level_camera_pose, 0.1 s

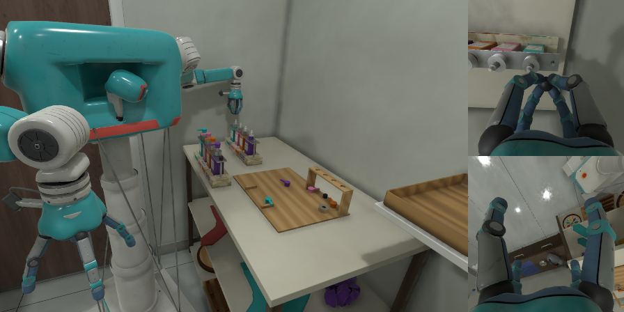R -228 328 308, 0 100 0, 75 0 66, 126, tips 0 -73 123, 72 0 123, 0 72 123, -72 0 123. L 19 340 1427, 1 100 -1, -94 1 35, 12, tips 0 13 124, 13 0 123, 0 -13 124, -14 0 123. Base. Camera 542, 2 40 92, 100 -4 0
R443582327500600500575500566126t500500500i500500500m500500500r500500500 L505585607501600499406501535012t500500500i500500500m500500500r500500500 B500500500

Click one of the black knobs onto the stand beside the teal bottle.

L503594610500600500406500535000t500487493i483500491m500518490r515500491
